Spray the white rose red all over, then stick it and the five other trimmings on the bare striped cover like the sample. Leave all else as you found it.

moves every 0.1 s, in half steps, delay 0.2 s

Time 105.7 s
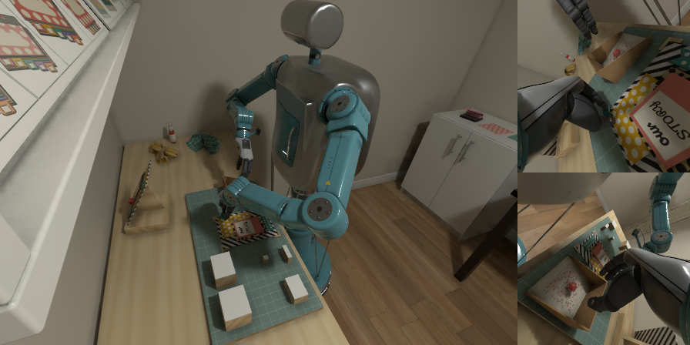C536 R489657463471595489534500406050t515514624i521579625m504579625e478618560 L476676419479598493534500406006t515468624i516437625m507456566e546611356

L500518500
L502512501
hold
hold
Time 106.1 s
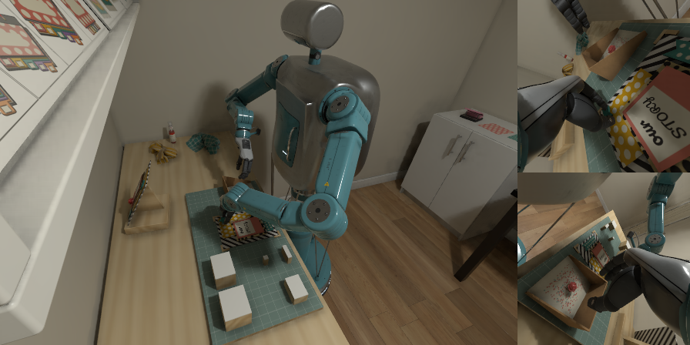C536 R489657463471595489534500406050t515514624i521579625m504579625e478618560 L476680419479598494533501406006t515468624i516437625m507456566e546612357

hold
Lt501495499i500504499
Lt501498500i500501500
Lt500501500i500499500
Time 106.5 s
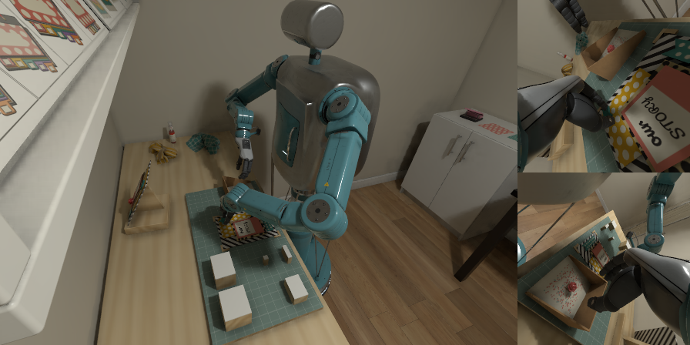C536 R489657463471595489534500406050t515514624i521579625m504579625e478618560 L477681419479598494533501406006t515467624i516437625m507456566e546612357

Lt500502500i500499500
Lt500503500i500499500
Lt500503500i500498500
Lt500508500i500494500m500500501
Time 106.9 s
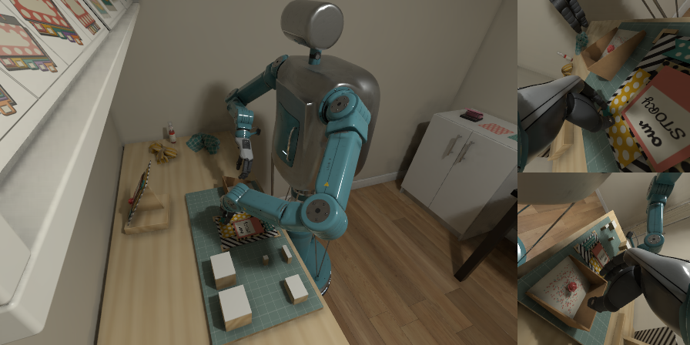C536 R489657463471595489534500406050t515514624i521579625m504579625e478618560 L477681419479598494533501406008t514468624i515435626m507456566e546612357

Lt501515500i500487500m500499503
L500502500t501516500i500486500m500499504
Lt501513500i500491500m500500506
Lt501509500i499500500
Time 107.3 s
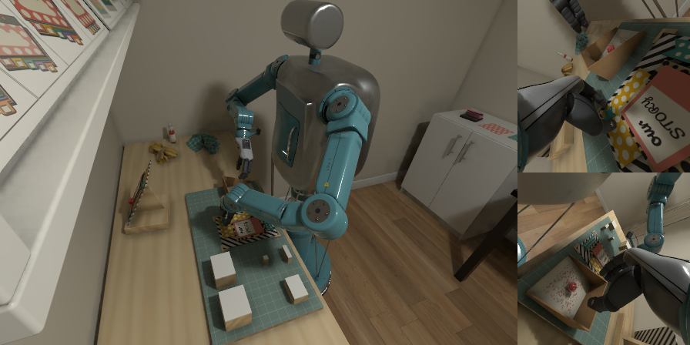C536 R489657463471595489534500406050t515514624i521579625m504579625e478618560 L477681419479598494533501406021t514478624i515426626m507456568e546612357

Li500504500m500501504
Lt501503500
Lt501501500
Lt502500500
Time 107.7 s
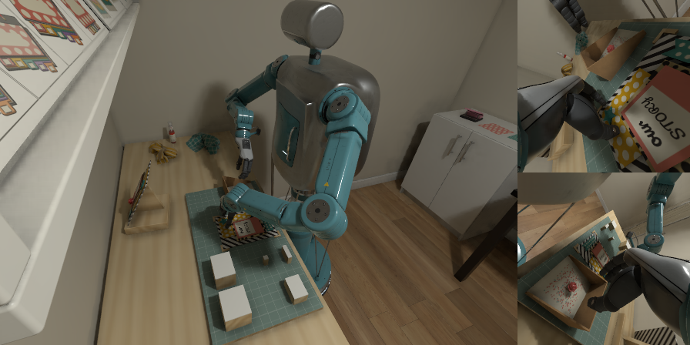C536 R489657463471595489534500406050t515514624i521579625m504579625e478618560 L477681419479598494533501406030t515486624i515425625m507457574e546612357

Lt502499500
Lt502498500
L500502500500500500500t502497501
Lt502496501
hold
L500500500500500500500t501495500
L501486496495500502500
L501472492488500504500t501495500
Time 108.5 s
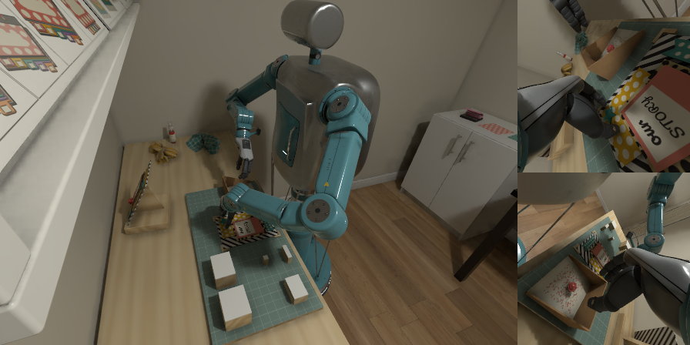C536 R489657463471595489534500406050t515514624i521579625m504579625e478618560 L477681419479598493533500406029t515485625i515425625m507457574e546612357

L501476484479500506500t500499500
L503492478470502507500t499501500
L505508480472502507500
L503516486479500506500
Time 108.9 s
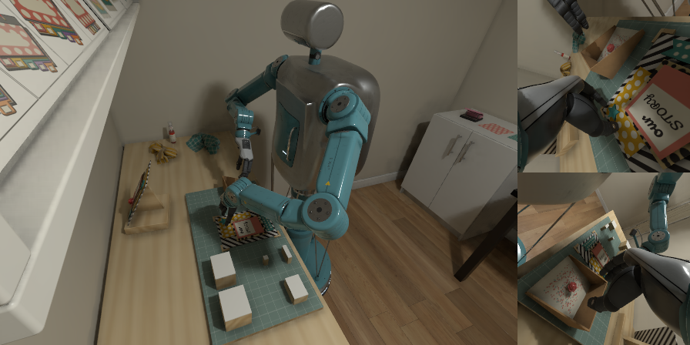C536 R489657463471595489534500406050t515514624i521579625m504579625e478618560 L477677416476595482533490406024t516480625i515425625m507457574e546610356

L503520492
L501518498496500501500
L501518496
hold
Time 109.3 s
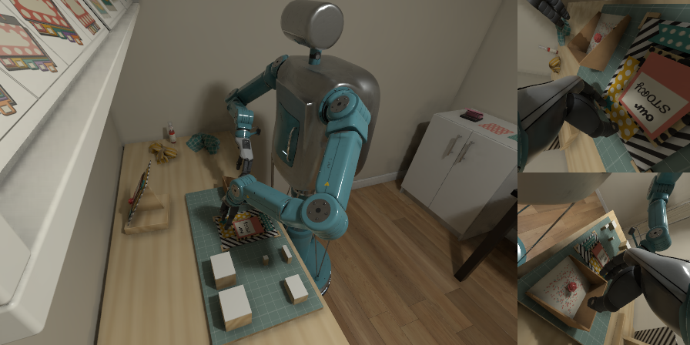C536 R489657463471595489534500406050t515514624i521579625m504579625e478618560 L477679414472592471533480408025t515481625i515426625m507457574e546612357

Li500497501
Li500496501
hold
Li501495502
Li501494502
hold
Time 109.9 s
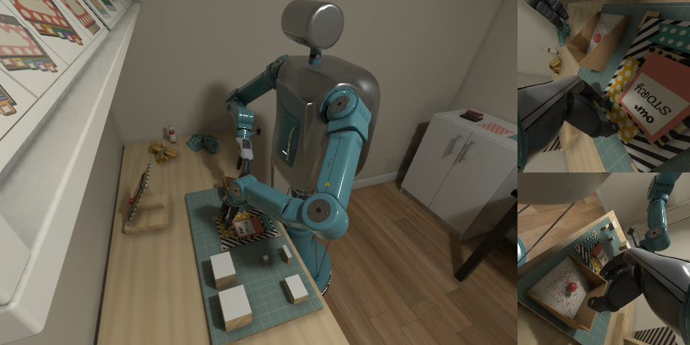C536 R489657463471595489534500406050t515514624i521579625m504579625e478618560 L477679414471591471533481407024t515481625i515428625m507457574e546612357

L501516492i501493501
Rt500498501i499504501m500496498
Rt500490501i498513501m500479488 Li501492501
Rt500481500i496517500m501467468
Rt500478498i495521497m502473459
Rt500484497m502486468 Li501492501
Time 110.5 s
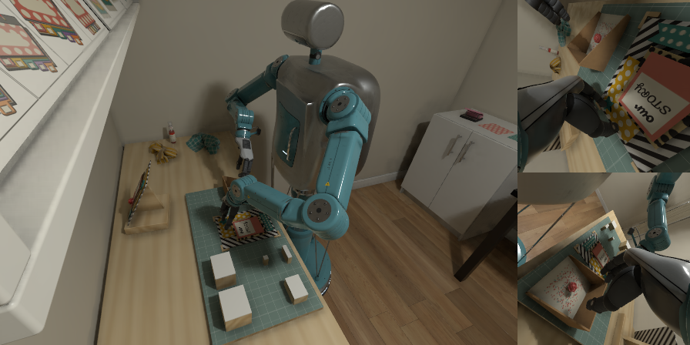C536 R489657463470595489534500406054t515508626i520588627m504564617e478618560 L477679414471591471533481407024t515481625i515427625m507457574e546612357

Rt500492498m501497481 Li501491501
hold
Rm500500496
Li501491501
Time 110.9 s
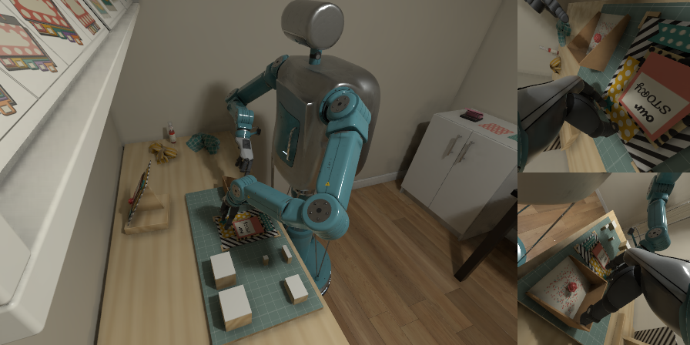C536 R489657463470595489534500406071t515488623i516605624m506544577e478618560 L477679414471591471533481407025t515481625i515427625m507457574e546612357

Rm500500499
Li501490501
hold
Li501490500
Li501489500
hold
Li500490501
hold
hold
hold
Li500490502
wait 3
Li501489501
hold
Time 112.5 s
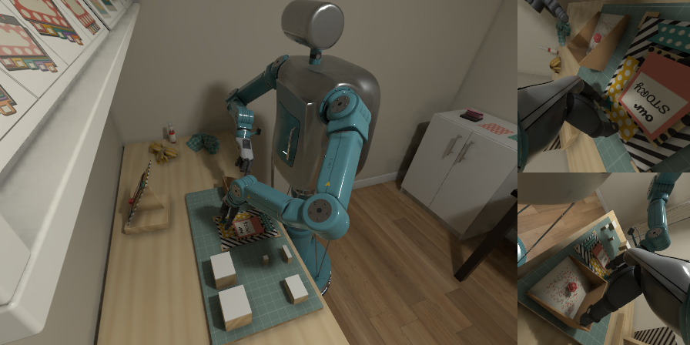C536 R489657463470595489534500406072t515488623i516605624m506544574e478618560 L477679414471591471533481407025t515481625i515426626m507457574e546612357

hold
hold
Li501488501
hold
hold
hold
Li500488501
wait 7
R507526498t500510502i499489502e522526499 L501488492i500487501
R516550497t500516502i499483502e546550501 L506460483499498497500i500487500
R520558496t500515501i500484501e556554502 L516444459504500501500i500496500
R522550499t500510500i500489500e551542500 L535446427508500503500i500508499
R513530498502500501500t500509500i500489500e532524500 L544454407512500502500i500511500
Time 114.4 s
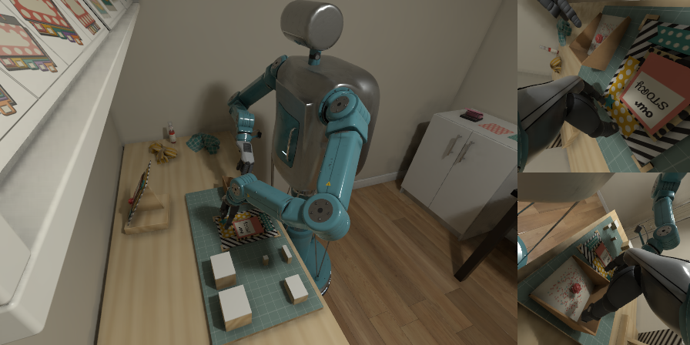C536 R491664463471595489534500406053t515500625i515592626m506544574e485626560 L478673411472592471533481408031t515481625i515414626m507457574e550607353

R504512499t500511500i500490500 L544460401512500502500i500508499
Rt500510500i500495500 L544464401511500504500
Rt500498500 L546464404511500504500
Rt500504499i501491499m500500499 L546464402512500502500
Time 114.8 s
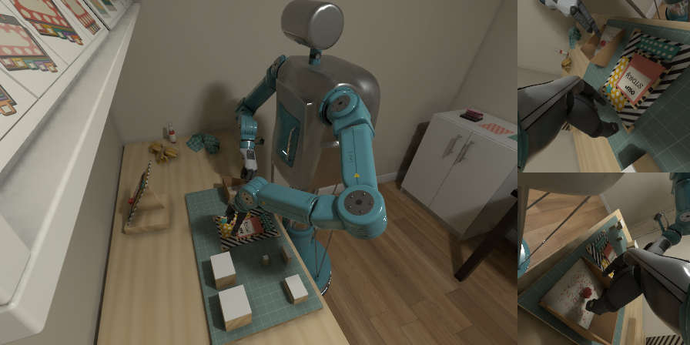C536 R493669463471595490534500406034t515512625i515579626m506544574e490629560 L487664392470593478533489406026t515482625i515424626m507457574e568591345

Rt500500499i500498500m499500500 L543464405512500502500
Rt500504500m500500501 L535470421509500503500
Rt500502500m500500501 L524478441508500503500
L514488467
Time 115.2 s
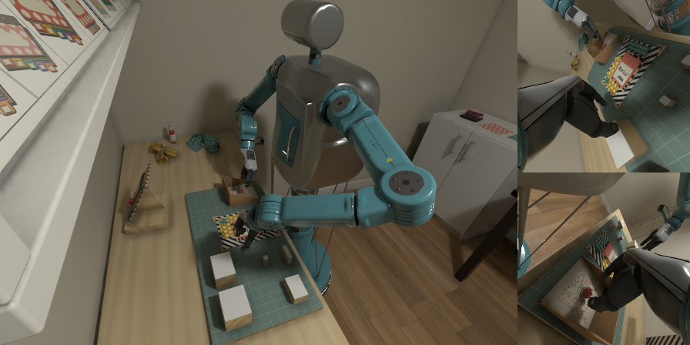C536 R493669463471595490534500406028t515515624i515573625m506544574e490629560 L496657374468594485534496406026t515482625i515425625m507457574e579581344

hold
L500500500500500500500
hold
hold
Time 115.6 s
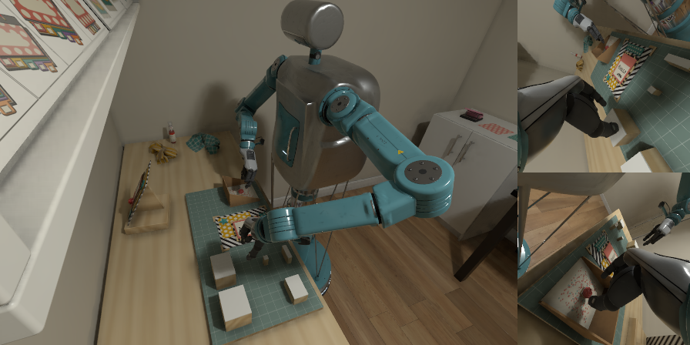C536 R493669463471595490534500406028t515517624i515576626m506544575e490629560 L499654366467594488534500406026t515482625i515425625m507457574e584577344

hold
R492516497e512510502
R487534495e525518500
R487544495e530522498
R487544495e530522498
